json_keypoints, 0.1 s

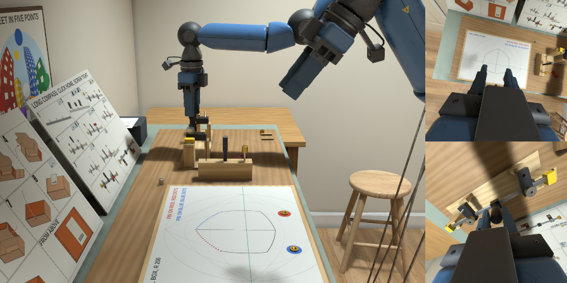R 670 -262 141, 0 0 -100, 33 95 0, 29. L 458 257 320, 59 0 -81, 0 -100 0, 40. Base. Camera 574 1010 475, 3 -95 -32, -100 -3 -1
{"right": {"points": [669.8, -261.8, 261.2, 662.3, -285.5, 141.3, 678.3, -239.1, 141.2]}, "left": {"points": [386.9, 256.9, 416.9, 457.8, 227.0, 320.2, 457.6, 286.7, 320.0]}, "base": [0.0, 0.0, 0.000]}

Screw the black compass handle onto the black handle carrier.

{"right": {"points": [669.4, -261.9, 261.1, 666.6, -271.9, 141.1, 673.1, -252.8, 141.1]}, "left": {"points": [386.7, 256.9, 417.0, 457.7, 227.0, 320.2, 457.5, 286.6, 320.1]}, "base": [0.2, 0.0, 0.000]}
